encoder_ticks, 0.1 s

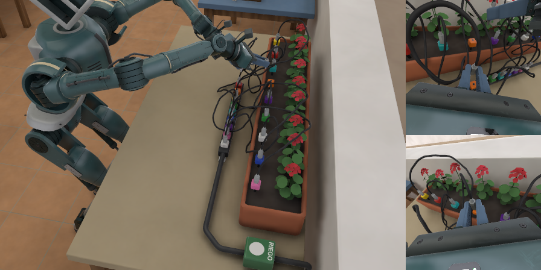R joints 111 4 -110 60 -101 33 45, 703 77 220, 77 42 -49, 48 -88 1, 13. L joints 105 52 -106 106 -124 32 49, 611 152 147, 77 -41 -48, -48 -88 -1, 13. Torso joints 251. Base. Camera 735 -1097 1000, -15 70 -70, 98 21 0
3314,2094,800,2730,900,2425,2557,13,3248,2637,842,3249,635,2411,2607,13,251,0,0,2048

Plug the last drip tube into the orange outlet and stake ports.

3264,2054,792,2656,876,2388,2560,0,3167,2628,868,3258,513,2412,2689,0,251,0,0,2048
